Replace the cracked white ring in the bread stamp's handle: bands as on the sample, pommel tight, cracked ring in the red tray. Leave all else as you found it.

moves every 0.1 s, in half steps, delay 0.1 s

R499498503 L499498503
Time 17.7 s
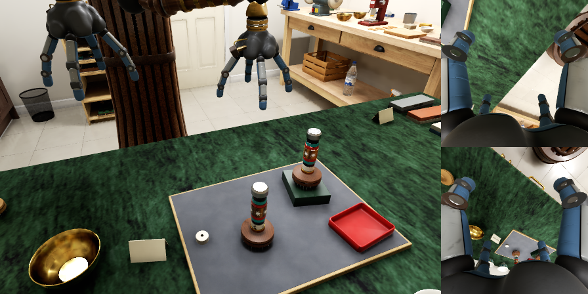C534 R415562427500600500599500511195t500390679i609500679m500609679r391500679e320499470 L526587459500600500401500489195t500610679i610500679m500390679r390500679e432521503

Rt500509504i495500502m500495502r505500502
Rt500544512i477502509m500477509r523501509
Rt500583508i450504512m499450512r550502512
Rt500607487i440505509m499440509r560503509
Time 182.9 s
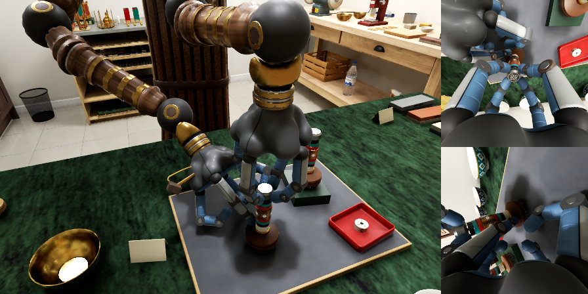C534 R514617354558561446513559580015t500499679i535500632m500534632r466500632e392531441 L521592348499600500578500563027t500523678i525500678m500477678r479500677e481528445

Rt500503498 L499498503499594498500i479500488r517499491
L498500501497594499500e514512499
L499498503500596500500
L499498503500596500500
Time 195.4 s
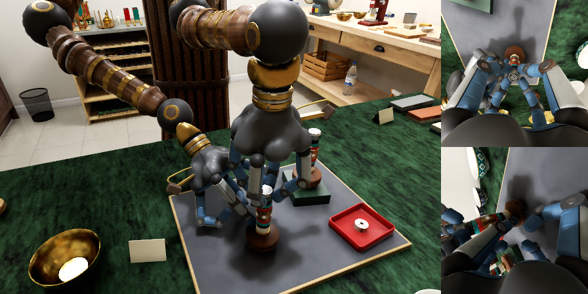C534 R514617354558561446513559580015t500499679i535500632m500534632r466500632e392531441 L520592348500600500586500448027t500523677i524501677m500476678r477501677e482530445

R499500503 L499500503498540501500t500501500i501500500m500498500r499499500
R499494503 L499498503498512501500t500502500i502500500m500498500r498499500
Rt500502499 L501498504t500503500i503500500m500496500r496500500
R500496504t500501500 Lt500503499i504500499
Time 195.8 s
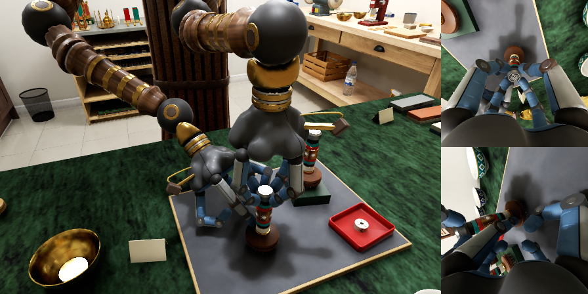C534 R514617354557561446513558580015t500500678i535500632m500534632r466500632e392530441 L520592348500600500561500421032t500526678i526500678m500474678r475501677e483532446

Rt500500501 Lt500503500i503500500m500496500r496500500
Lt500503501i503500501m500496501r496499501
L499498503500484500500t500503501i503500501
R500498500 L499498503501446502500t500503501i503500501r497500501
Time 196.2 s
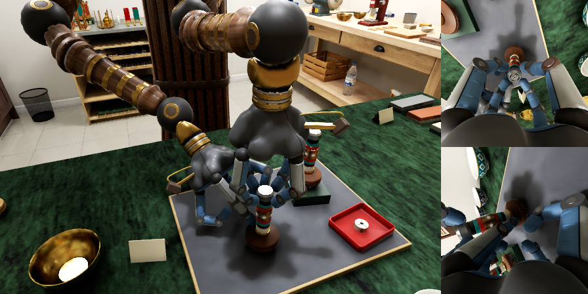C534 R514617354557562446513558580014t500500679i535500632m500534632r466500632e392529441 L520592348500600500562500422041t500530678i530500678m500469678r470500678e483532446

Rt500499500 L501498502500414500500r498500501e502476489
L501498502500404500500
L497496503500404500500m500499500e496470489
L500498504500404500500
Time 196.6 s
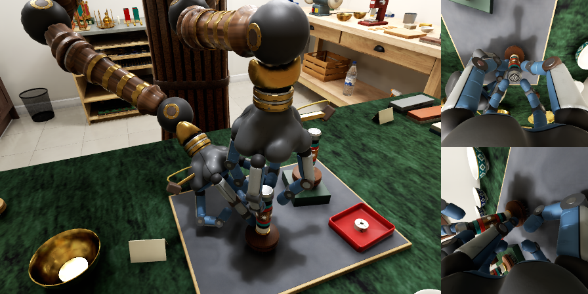C534 R514616354557562446513558580015t500500679i535500632m500534632r466500632e392529441 L520592348500600500594500466044t500532678i532500678m500468678r468500679e481529445

L499496503500404500500e500476489
Rt500501500 L501498502502406499500
L499498503502408499500
L501498504500408500500e505482492
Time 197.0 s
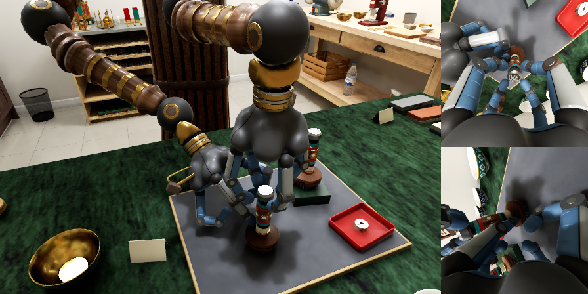C534 R514616354557562446513558580015t500499679i535500632m500534632r466500632e392529441 L520592348500600500592500539045t500532679i532500678m500468679r468500679e479524445

L500498504500408500500
Rt500499500 L499496503500408500500
Rt500498500 L499498503500408500500e508486493
Rt500500499 L499498503500408500500
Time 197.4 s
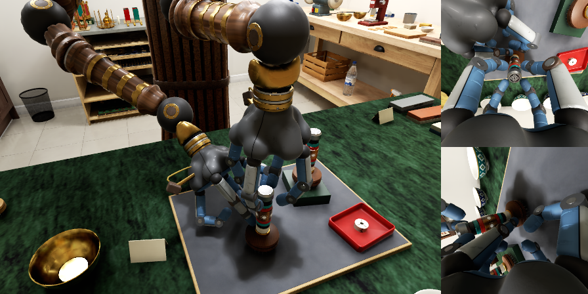C534 R514616354557562446513558580014t500500679i535500632m500534632r466500632e392529441 L520592348500600500544500590045t500532679i532500678m500468679r468500679e478521444

L499498503500408500500
Rt500501500 L501498504500408500500e509486490
L501498504500408500500
L499496503500408500500
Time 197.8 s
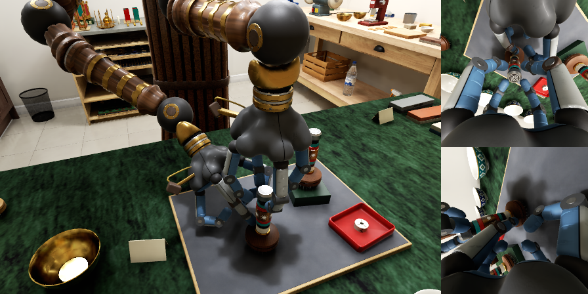C534 R514617354557562446513558580014t500500679i535500632m500534632r466500632e392529441 L520592348500600500465500594045t500532679i532500678m500468679r468500679e476518444

L499498503500408500500e510488492
L501498502500408500500
L501498504500408500500
L501498504500408500500e510488492
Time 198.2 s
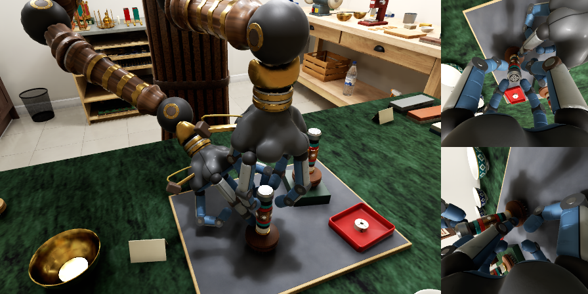C534 R514616354557562446513558580014t500500679i535500632m500534632r466500632e392529441 L520592348500600500417500555045t500532679i532500678m500468679r468500679e476516443

L499498503500410500500
L499496503500410500500
L499498503500408500500e510492494
L499498503500408500500
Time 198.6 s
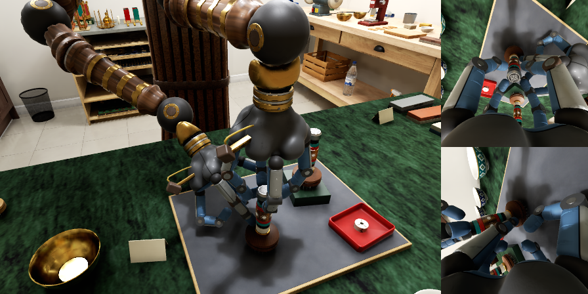C534 R514617354557562446513558580014t500500679i535500632m500534632r466500632e392529441 L520592348500600500401500488045t500532679i532500678m500468679r468500679e476514443

L499498503500408500500
L501498504499408498500e509494495
L501498504499408498500
R501506502 L499498503500408500500
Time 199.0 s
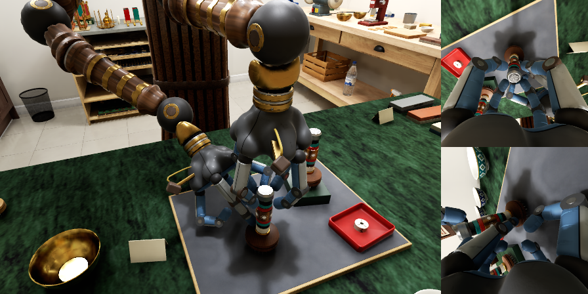C534 R514617354557562446513558580014t500500679i535500632m500534632r466500632e392529441 L520592348500600500434500425045t500532679i532500678m500468679r468500679e475512443

R503516501 L500498504500408500500e513494490
R501516502 L501498502500408500500t500496500i496500500m500504500r505500500
L500498500500408500500t500490500i490500500m500510500r510500500
L503500501500414500500t500498499i496500499m500504499r504500498e510494494
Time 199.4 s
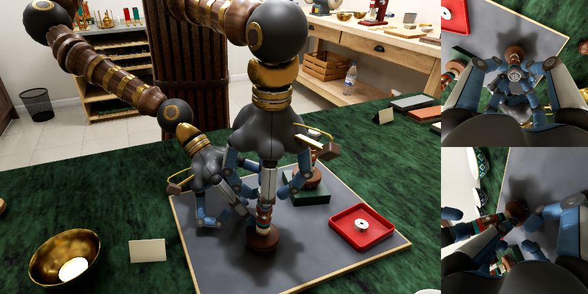C534 R514617354558561446513559580015t500499679i535500632m500534632r466500632e393530441 L520592348500600500499500400044t500532679i532500678m500468679r468500679e475510442

Rt500501499 L503500501500448500500t500490495i485500493m500515493r515500492
L501500502500484500500t500483490i476500486m500524486r524500486
L501500502t500478488i470500482m500529482r530500482
Lm501525484r528501483
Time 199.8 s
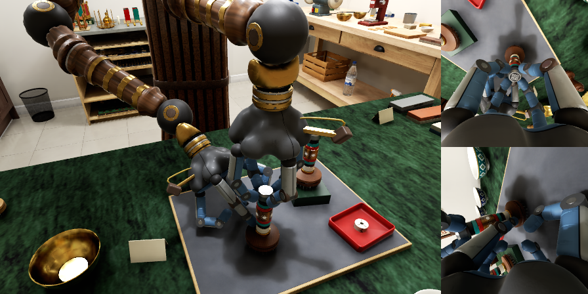C534 R514617354558561446513559580015t500499679i535500632m500534632r466500632e393531441 L520592348500600500540500408027t500525677i524500677m499478676r477500676e475510442

Li472500483
hold
hold
Rt500502499 L503496501
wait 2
L503498501500540500500
L503498503500578500500
R501516502 L503498503500590500500i472502483r527503484
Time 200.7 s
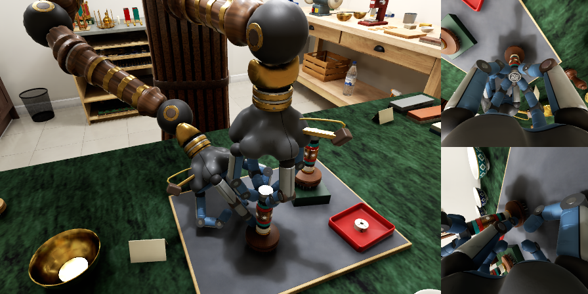C534 R514617353558561446513559580015t500499679i535500632m500534632r466500632e393531441 L520592348500600500527500404026t500525677i523500676m499479675r478499676e475510442

L503500501500592500500
L503500501500592500500
L503502501500590500500
Rt500503499 L503502501500590500500e513506495
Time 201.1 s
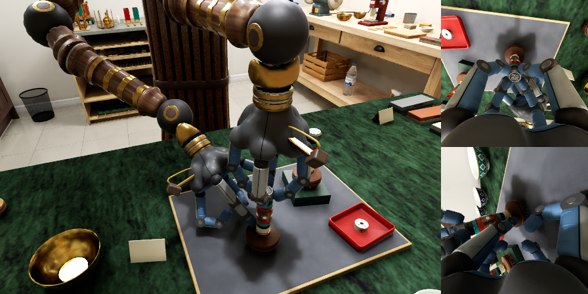C534 R514617354558561445513559580015t500499679i535500632m500534632r466500632e393531441 L520592348500600500458500409026t500525677i523500676m499479675r478499676e476513443

L503502501500592500500
Rt500503498 L503504501500592500500
Rt500501499 L503504501500592500500e515510494
L503504501500594500500
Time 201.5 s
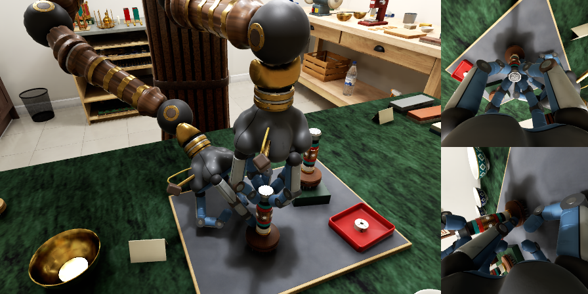C534 R515617354558561445513559580015t500500679i535500632m500534632r466500632e393531441 L521592348500600500409500458026t500525677i523500676m499479675r478499676e476516443

Rt500503498 L503502501500594500500r527504483
L502502499502594499500e518510495
L500504500502596499500
L501502502500596500500e512510498
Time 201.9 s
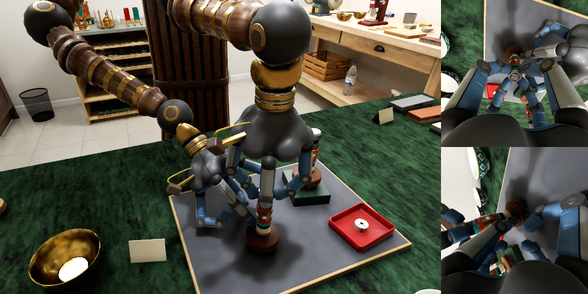C534 R515617354558560445513559580015t500499679i535500632m500534632r466500632e393531441 L521592348500600500404500529026t500525677i523500676m499479675r478500676e478518443

Rt500504498 L501502502500596500500
L500504500500596500500
L501502502500594500500e512510498
L501502502500594500500i472504482m504524485
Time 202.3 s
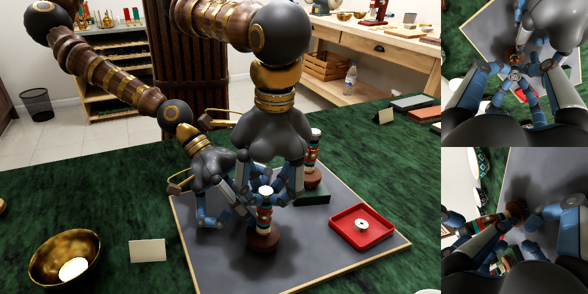C534 R515617353558560445513559580015t500499679i535500632m500534632r466500632e393531441 L521593347500600500450500586026t500525677i523499676m498479675r478501676e479520443

L501502502500596500500
L501502502500596500500i472506482m505524485r527501483e514512499
L499502503500596500500
L500502504500596500500e511512500
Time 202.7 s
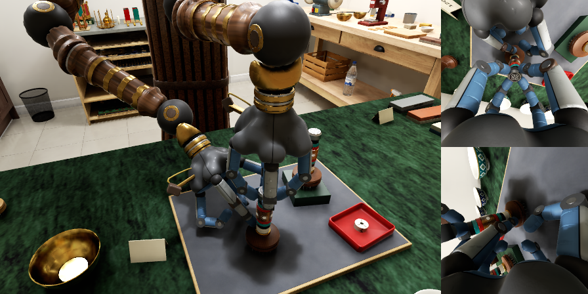C534 R515617353558560445513559580015t500500679i535500632m500534632r466500632e393531441 L521593347500600500521500598026t500525677i523498676m498479675r478501676e480523444

Rt500504498 L500502504500596500500
L501502504500596500500
L501502504500592500500t500479488i472507483m506524486r527499484e514510497
L501502504500586500500
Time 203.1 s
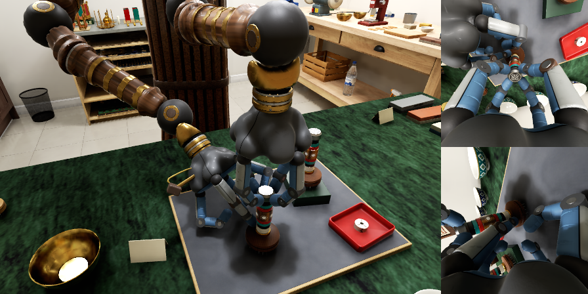C534 R515617353558560445513559580015t500500679i535500632m500534632r466500632e393531441 L520593347500600500581500558026t500525677i523498676m497479675r478502676e481526444

L501502504498568501500i472509482m507524485
L503502503500536500500
Li472510482m508524485r527496484
hold
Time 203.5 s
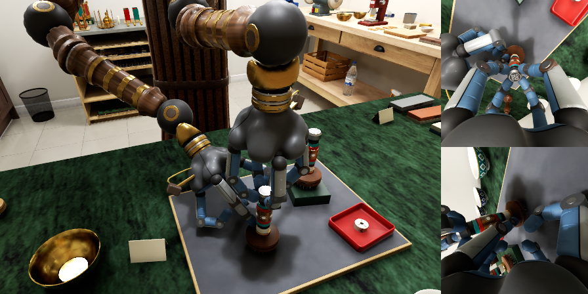C534 R515617354558560445513559580014t500500679i535500632m500534632r466500632e393531441 L520593347500600500599500513026t500524677i523497676m497479675r478503676e482529445

hold
L503502501501540502500i472512482m509524485r526494484
L503502501501580502500e516506498
L503502503500570500500
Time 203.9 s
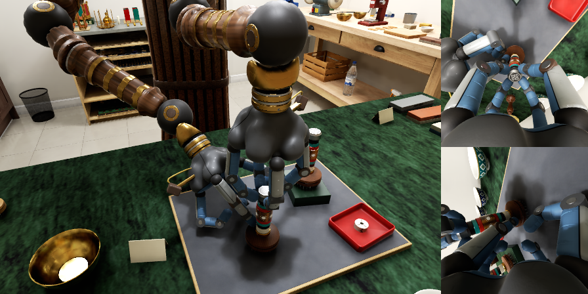C534 R515617354558560446513559580014t500500679i535500632m500534632r466500632e393531441 L520593347500600500600500501026t500524677i523498676m497479675r478503676e483529445

L503502501500532500500
Li472513482m510524485r526493484
hold
Rt500503497
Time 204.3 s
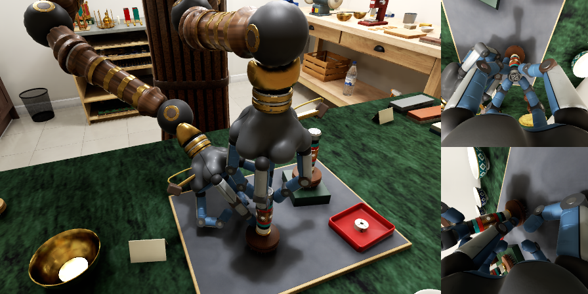C534 R515617354558560446513559580014t500500679i535500632m500534632r466500632e393531441 L520593347500600500595500470025t500524677i523498676m497479675r478503676e484530445

L503502503500526500500t499479488i471513481m510524485r526492484
Rt500502498 L503502503500566500500
L503502503500578500500t499480488i473505482m509525484r527493483e514508499
L503502503500548500500i473503483m506526483
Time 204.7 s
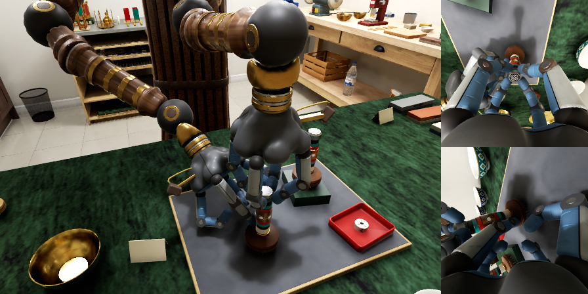C534 R515617354558560446513559580013t500502677i535500632m500534632r466500632e393531441 L520593347500600500582500442025t500523677i523506676m501478676r478501676e485532445

hold
Lt499481489i473501483r527495483
hold
Lt500484491i478501487m504523486r523496486
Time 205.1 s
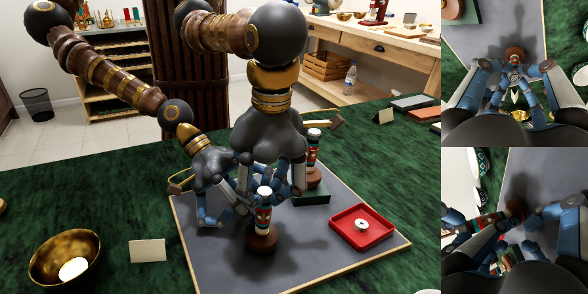C534 R515617354558561446513559580013t500502677i535500632m500534632r466500632e393531441 L520593347500600500574500432025t500523677i523506676m502478676r478501676e485532445

L504498500t500488494i483501491m504518490r518496490
R497516499t500501501 Lt500493496i489500494m503511494r511497494
R497512499 L505498502t500498499i497499499m500503499r503500499
R496506500 L503492503t500501500i500499500m499500500r500501500
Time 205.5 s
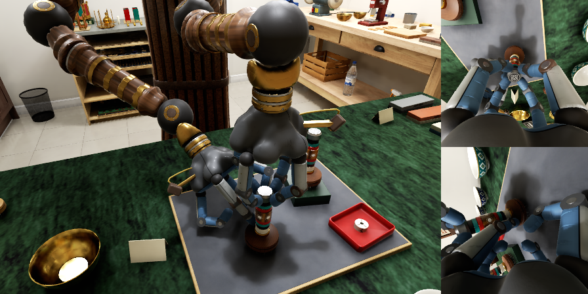C534 R515617354558561446513559580012t500502677i535500632m500534632r466500632e393530441 L520593347500600500573500432026t500523677i523506676m503477676r478500676e485532445

R496492500 L503474503i501500500m500500499r499501500
R490478508t500498501 L503452503t500501499i501500499m500499499r499500499
R479470523 L499432503t500502499i502500499m500499499r499500499
R462470540t500498501 L498422505t500508501i508498501m499491501r491500501
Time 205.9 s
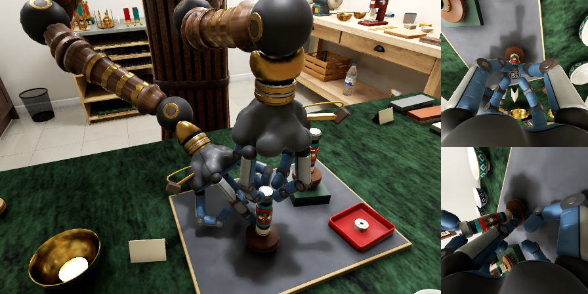C534 R514615354557562446513558580012t500502678i535500632m500534632r466500632e391528440 L521588347500600500573500432029t500525677i524505676m502476676r476501676e484531445

R447472553 L498422505t500515502i515497502m499485502r485499502e500456483
R439476558t500499500 L497430503t500516502i517496502m499483502r483499502
R436478561 L498446501m499487502r487499502
R436476561 L503468501i507498501r493500501
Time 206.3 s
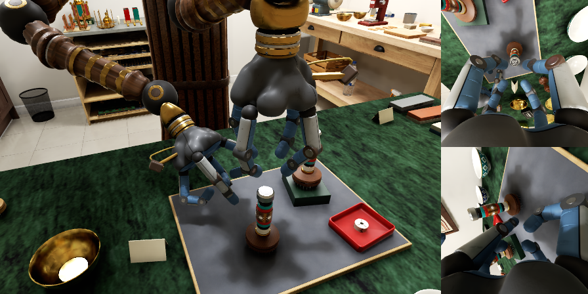C534 R503609364557561446513559580014t500501679i535500632m500534632r466500632e374529444 L520571347500600500573500432057t500539678i538502678m501463678r463500678e482523443

R438476561e422500530 L501486504t500502500
R443478557 L501496504
R455482545 Lr499500500
R471488531
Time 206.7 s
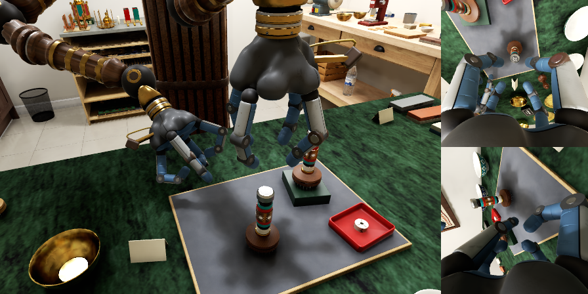C534 R489604377557561446513559580015t500500679i535500632m500534632r466500632e356529451 L520567347500600500573500432069t500544679i544500679m500456679r456500679e482521442

R487496516
hold
hold
hold
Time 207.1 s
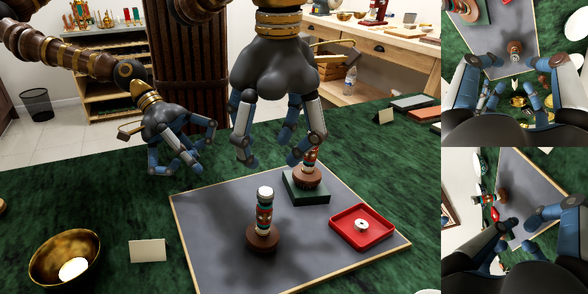C534 R485602381557561446513558580015t500500679i535500632m500534632r466500632e351529453 L520567347500600500573500432069t500545679i544500679m500456679r455500679e482521442

hold
hold
L500500504
L500500504
hold
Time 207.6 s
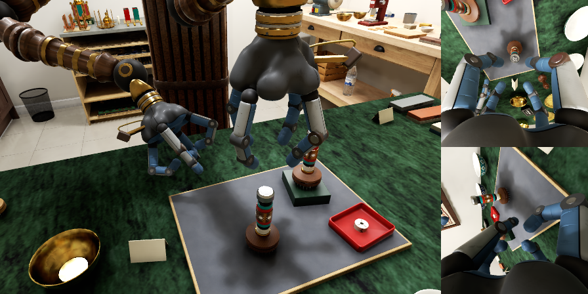C534 R485602381557562446513558580015t500500679i535500632m500534632r466500632e351528453 L520567347500600500573500432069t500545679i544500679m500456679r455500679e482521442

hold
hold
hold
hold
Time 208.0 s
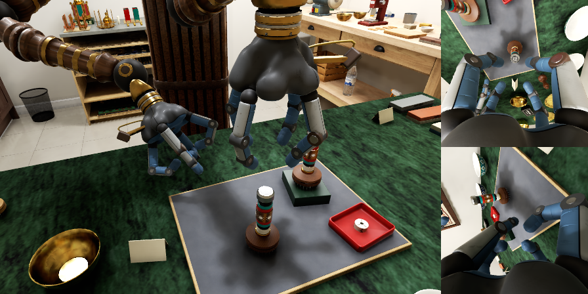C534 R485602381557562446513558580015t500500679i535500632m500534632r466500632e351528453 L520567347500600500573500432069t500545679i544500679m500456679r455500679e482521442

hold
hold
hold
hold
